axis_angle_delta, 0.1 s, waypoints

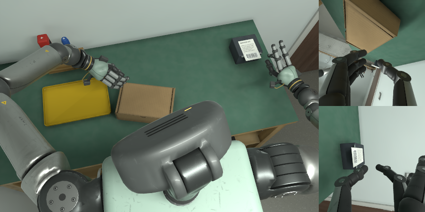R 596 -513 979, 93 34 -16, 16 5 99, 18, tips 0 -19 145, 23 103 129, 0 17 147, -23 96 135. L 579 128 995, -11 -72 -68, 95 13 -29, 26, tips 0 22 145, 23 -21 146, 0 -21 146, -23 -21 146. Base. Camera -19 50 2004, 41 -5 -91, -13 -99 0

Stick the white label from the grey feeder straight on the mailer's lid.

right position: 3.5 1.4 -6.8; rotation: 0.87 0.50 0.05 0.1; thumb: 0.0 0.0 0.0; index: 0.0 0.1 0.0; middle: 0.0 0.0 0.1; ring: 0.0 0.4 -0.4
left position: 0.0 -0.1 0.0; rotation: -0.61 0.74 -0.29 0.4; gripper: 2.6; thumb: 0.0 0.0 0.0; index: 0.0 0.0 0.0; middle: 0.0 0.0 0.0; ring: 0.0 0.0 0.0
base: 0.0 0.0 0.0
